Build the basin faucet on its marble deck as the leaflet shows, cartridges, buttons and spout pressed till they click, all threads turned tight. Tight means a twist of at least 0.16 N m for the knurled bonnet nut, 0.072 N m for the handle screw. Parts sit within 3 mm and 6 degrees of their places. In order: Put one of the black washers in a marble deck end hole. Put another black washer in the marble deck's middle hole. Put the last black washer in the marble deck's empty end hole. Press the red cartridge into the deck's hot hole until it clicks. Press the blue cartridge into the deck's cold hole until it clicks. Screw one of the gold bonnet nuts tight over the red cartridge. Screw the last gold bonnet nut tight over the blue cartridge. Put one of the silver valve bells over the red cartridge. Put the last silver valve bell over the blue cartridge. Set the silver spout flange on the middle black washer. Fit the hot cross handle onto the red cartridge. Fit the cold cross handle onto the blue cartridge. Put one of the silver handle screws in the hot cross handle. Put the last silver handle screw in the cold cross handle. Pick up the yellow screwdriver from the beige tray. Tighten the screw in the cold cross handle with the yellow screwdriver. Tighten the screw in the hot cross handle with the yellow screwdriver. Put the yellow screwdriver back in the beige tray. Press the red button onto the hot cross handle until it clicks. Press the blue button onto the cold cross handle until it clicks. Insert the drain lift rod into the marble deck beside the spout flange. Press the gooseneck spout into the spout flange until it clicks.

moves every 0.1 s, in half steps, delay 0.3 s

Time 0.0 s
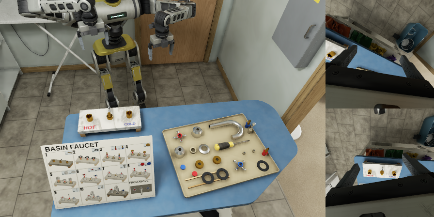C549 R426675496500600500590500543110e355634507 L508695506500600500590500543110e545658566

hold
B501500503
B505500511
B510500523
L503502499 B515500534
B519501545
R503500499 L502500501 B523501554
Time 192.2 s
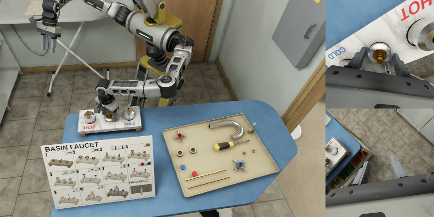C549 R362688499480588457410500543052e385650593 L443742437500600499416500555066e514677430

L507436498e507460498
L518414497500498500500
L539414492500498500495
L568434484501496498500
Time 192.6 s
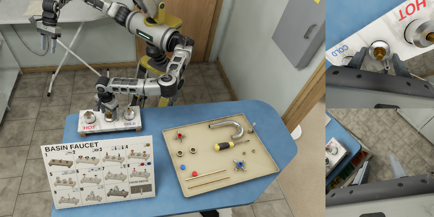C549 R362688499480588457410500543052e385650593 L443737437500600499416500555066e514675430

L592466477501496498497
L603494475500496500500
L605514475500494500496
L605522475501494498500
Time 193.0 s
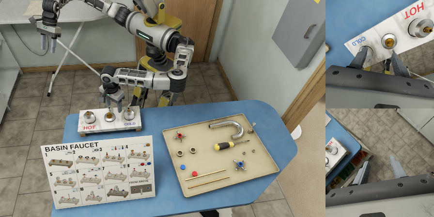C549 R362688499480588457410500543052e385650593 L454721434500600499415500553058e524666428

L605524475503496499496
L605524475503496499500
L605524475501494498496
L605524475501494498500
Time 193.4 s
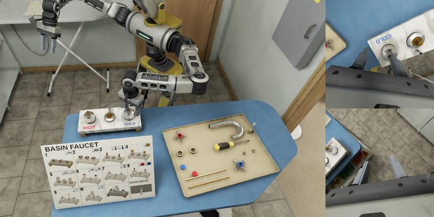C549 R362688499480588457410500543052e385650593 L477724429500600499413500550050e546668427

L605524475500496500496e598512542
L604522477500496500500
L604522477501494498496
L605524475501494498500
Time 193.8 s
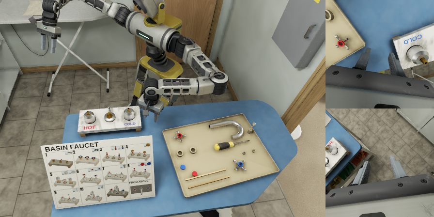C549 R362688499480588457410500543052e385650593 L500729424500600500411500546042e569672433

L599526475500496500497
L593534478500496500500
L571540483
L539544492501498498500e515508518
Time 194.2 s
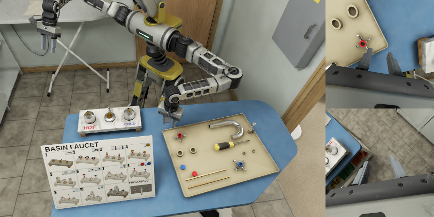C549 R362688499480588457410500543052e385650593 L523734420500600500410500543035e588674445

L511534497e503506503
L503514499e500504500
L500502500
hold
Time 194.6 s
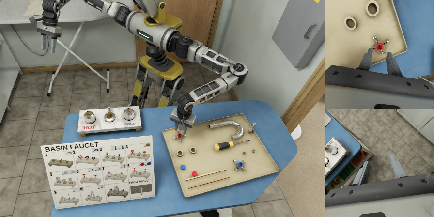C549 R362688499480588457410500543052e385650593 L535743417500600501409500541035e596676454

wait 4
L498500499
hold
hold
hold
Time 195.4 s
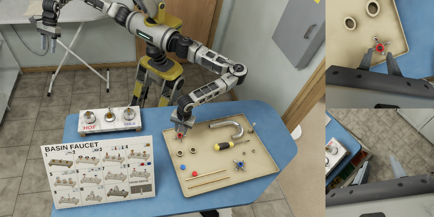C549 R362688499480588457410500543052e385650593 L535744417500600500409500541035e596676454

L499516502
L499534502
L501540503
L502538501
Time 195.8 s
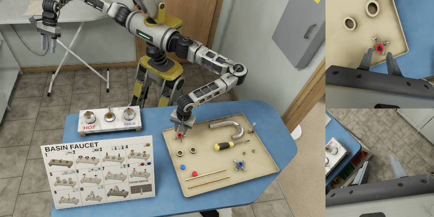C549 R362688499480588457410500543052e385650593 L535744417500600500409500541035e596676454

L500530500
L500520500
L500510500
hold
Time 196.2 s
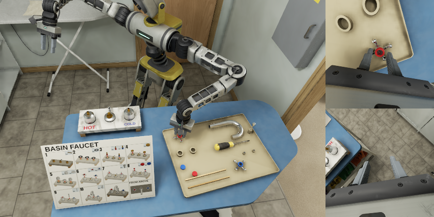C549 R362688499480588457410500543052e385650593 L535752417500600500409500541035e595676453

hold
L500498500500500500483
hold
hold
hold
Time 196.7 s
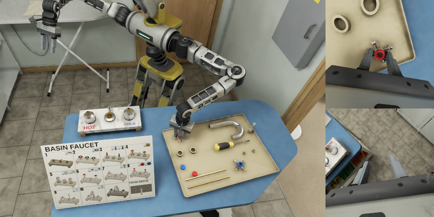C549 R362688499480588457410500543052e385650593 L535754417500600500409500541035e594677452

L500500500
hold
L500500500498500499490
hold
L500500500500500500500
hold
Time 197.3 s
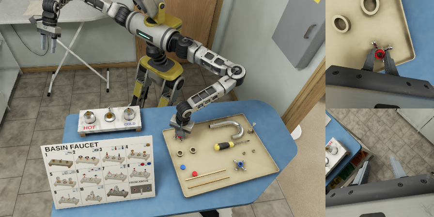C549 R362688499480588457410500543052e385650593 L535754417500600500409500541024e594677452

hold
L497478501
L493452502
L478428503
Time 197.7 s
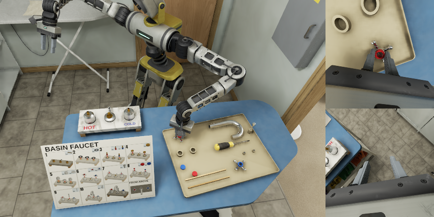C549 R362688499480588457410500543052e385650593 L535754417500600500409500541024e594677452

L460418508500502500500
L435426512
L415444514500502500500e447490449
Re501496503 L404458517500504500500e433482442
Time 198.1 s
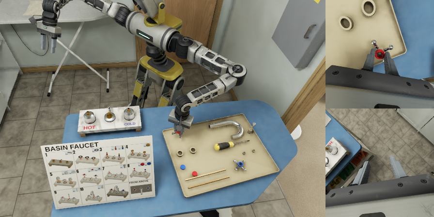C549 R362688499480588457410500543052e385650593 L532742418500600500409500541024e595676452

L400466518500504500500
L402468516500504500500
L400470518
L400472518502504501500
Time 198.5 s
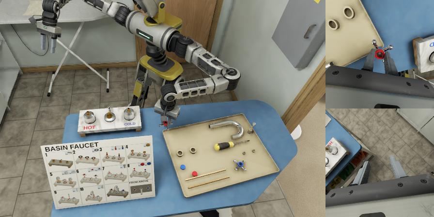C549 R362688499480588457410500543052e385649593 L513731421500600499410501544024e585674443

L399472520
L399474520499504502500
L397476519e401478482
L398478517499504502500e398476490
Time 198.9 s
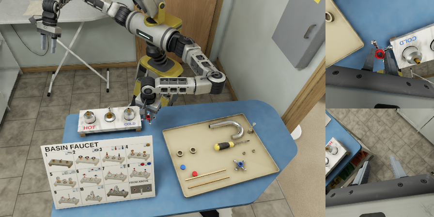C549 R362688499480588457410500543052e385649593 L492725424501600500411501546024e566670432

L398478517500504500500
L397480519500504500500
L397482519
L397484519499504502500
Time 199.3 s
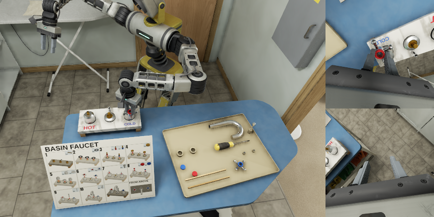C549 R362688499480588457410500543052e385650593 L472720428501600500412500548024e544666427

L397484519
L397486519499504502500
L398488517
L402498516497504501500
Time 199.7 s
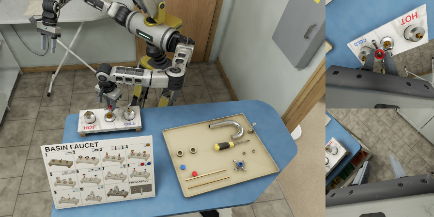C549 R362688499480588457410500543052e385649593 L446716432501600500414500551024e521664429

L413508514
L444524509500502500500
L477532501
L497524497
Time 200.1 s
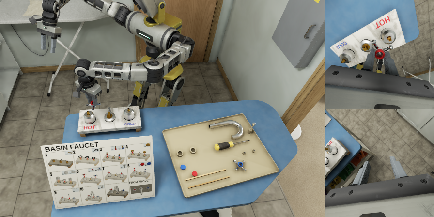C549 R362688499480588457410500543052e385649593 L425714435501600500415501553024e499663438

L501508498
hold
hold
L495508490
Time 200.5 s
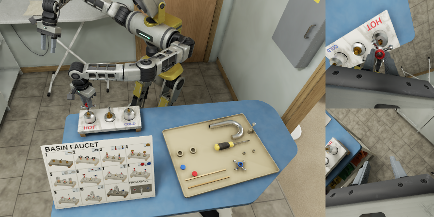C549 R362688499480588457410500543052e385649593 L419719436501600500415500553024e491666443

L489516482502498501500
L490518484
L496516492
L500516500
L500514500
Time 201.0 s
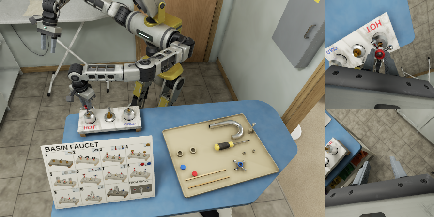C549 R362688499480588457410500543052e385650593 L418721434501600501415500553024e489668444

L500514500500498500500
L500516500500496500500
L500514500500492500500
L500508500500488500500
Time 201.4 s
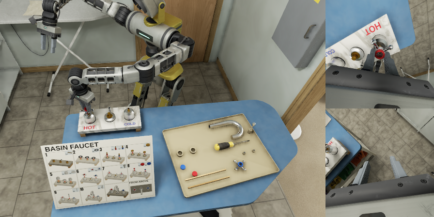C549 R362688499480588457410500543052e385650593 L418724433500600501415500552024e489669445

hold
hold
hold
L500500500500500500511
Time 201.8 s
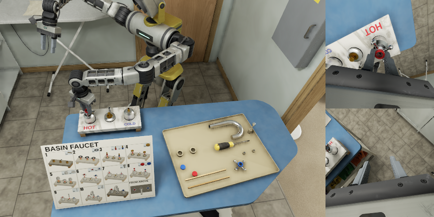C549 R362688499480588457410500543052e385650593 L418727433500600501412500547024e489671445

hold
hold
hold
L500488500
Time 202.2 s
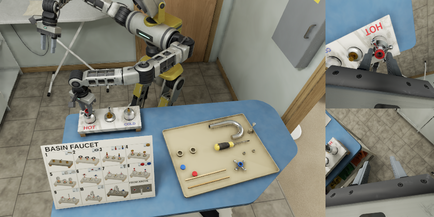C549 R362688499480588457410500543052e385650593 L418727433500600501411500547035e489671445

L502466501
L512444495
L531428489500496500500
L557434481500494500500
L582460474500492500500
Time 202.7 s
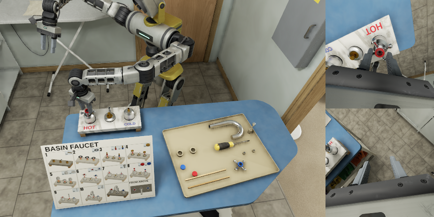C549 R362688499480588457410500543052e385650593 L418724433500600501411500547035e489669445

L596486470500492500500
L599502467500492500500
L601508468498490499500
L601510468498490499500
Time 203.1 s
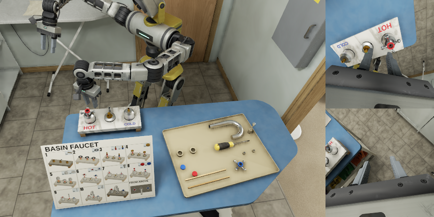C549 R362688499480588457410500543052e385650593 L429711430500600500410500543035e501662437

L601510468498490499500
L602512466500490500500e599502486
L601510468500492500500
L601510468498492499500
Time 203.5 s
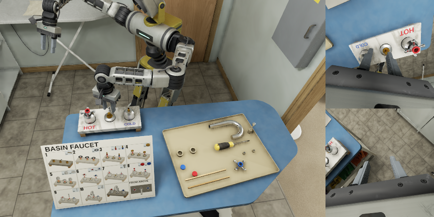C549 R362688499480588457410500543052e385650593 L451712423499600499407500537035e523663428

L601510468499490497500
L601510468499490497500
L599510467498492499500
L601510468500492500500
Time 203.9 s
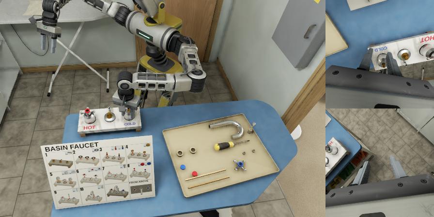C549 R362688499480588457410500543052e385649593 L473714416499600497405500530035e545664427

L601512468500490500500
L599514467498490499500
L598514469498492499500
L598514469498492499500
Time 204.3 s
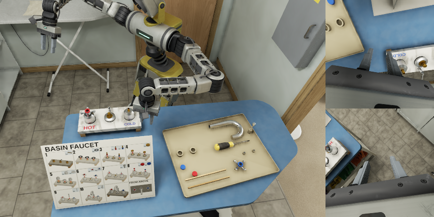C549 R362688499480588457410500543052e385649593 L495717410499600497403500524035e565668432

L601516468498490499500
L601516468498490499500
L599516467498490499500
L598518469498490499500
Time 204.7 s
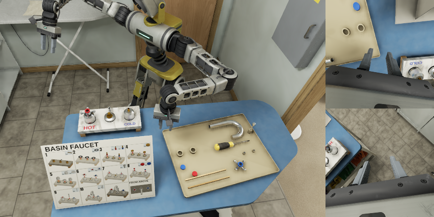C549 R362688499480588457410500543052e385649593 L517720403499600495401500517035e581671440

L598518469498492499500
L599518467498492499500
L599518467498490499500
L598520469498490499500e521512526
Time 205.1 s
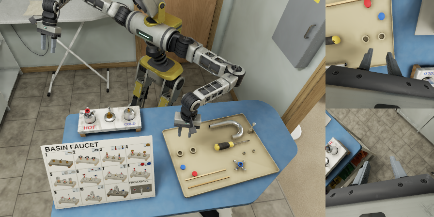C549 R362688499480588457410500543052e385649593 L539723397500600494400500510035e592674449

Re499506497 L598520469498492499500e516514522
L598520469498492499500
L597518466498490499500
L600520470498490499500
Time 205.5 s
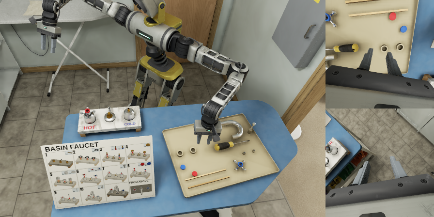C549 R362688499480588457410500543052e385650593 L558727391500600493400500504035e598676456

L598518469496490499500
L598518469496490499500
L592526469498492499500
L581536472498494499500
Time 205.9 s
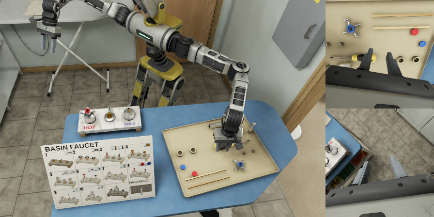C549 R362688499480588457410500543052e385650593 L583732384500600492400500496035e599677458

L559540479498494499500
L531538489
L510528495
hold
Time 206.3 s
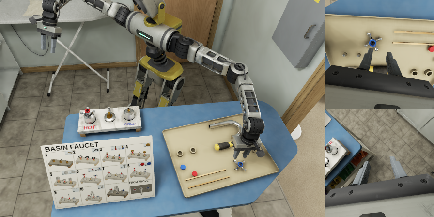C549 R362688499480588457410500543052e385650593 L601736378501600491400500490035e596676455

hold
hold
hold
L500518500
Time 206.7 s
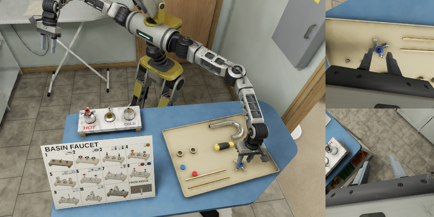C549 R362688499480588457410500543052e385650593 L607743376501600490401500488035e594677452

L499536502
L499542502
L500538500
L500528500
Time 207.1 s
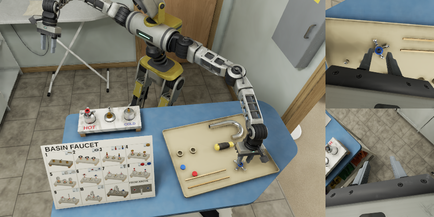C549 R362688499480588457410500543052e385650593 L607746377501600490401500488035e594677452

L500518500
L500510500
hold
hold
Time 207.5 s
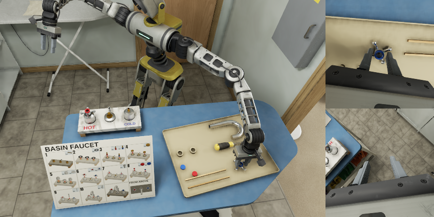C549 R362688499480588457410500543052e385650593 L607753377501600490401500488035e592677450

L500498500500500500483
hold
hold
L500500500
